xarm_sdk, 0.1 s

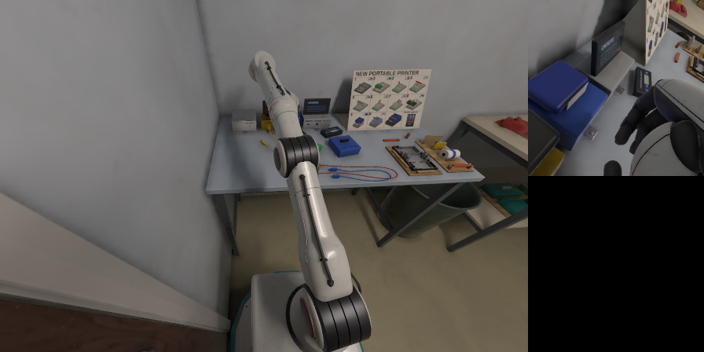R 838 18 96, 16 10 -98, 12 -99 -8, 12, tips 24 43 155, 25 91 157, 9 61 105, -14 57 94, -30 56 85. Base. Camera 22 153 562, 68 -4 -73, -5 -100 0
arm.set_servo_cartesian([838.0, 18.0, 96.1, -175.2, -9.8, 6.3])
arm.set_gripper_position(76)
arm.move_thumb(24.0, 42.7, 154.6)
arm.move_index(24.5, 90.7, 156.6)
arm.move_middle(9.1, 61.5, 105.3)
arm.move_ring(-13.8, 57.0, 93.6)
arm.move_little(-30.0, 55.6, 84.9)
base.move(0.0, 0.0, 0.0)

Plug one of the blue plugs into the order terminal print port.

arm.set_servo_cartesian([816.2, -7.7, 104.0, -171.0, -4.5, 12.3])
arm.set_gripper_position(75)
arm.move_thumb(24.1, 42.8, 154.6)
arm.move_index(24.5, 90.3, 156.5)
arm.move_middle(9.1, 61.7, 105.6)
arm.move_ring(-13.6, 56.8, 92.9)
arm.move_little(-29.7, 55.6, 85.0)
base.move(-0.2, 0.0, 0.0)
